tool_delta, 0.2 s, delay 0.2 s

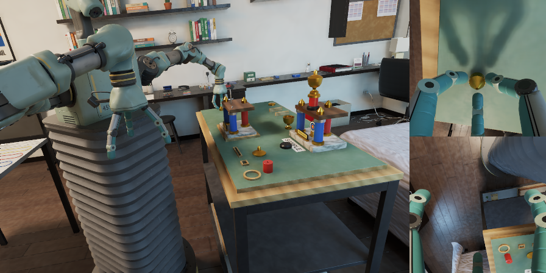R -204 230 593, 0 100 0, 54 0 84, 142, tips 0 -82 147, 71 41 147, -71 41 147. L 68 419 1567, 0 100 0, 78 0 -63, 32, tips 0 22 147, 22 -13 147, -21 -12 147. Base. Camera 463, -4 37 93, 99 10 0

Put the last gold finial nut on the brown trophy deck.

R500499500500500500500 L500499510500500500476t500491500i494504500m507504500 B500500500
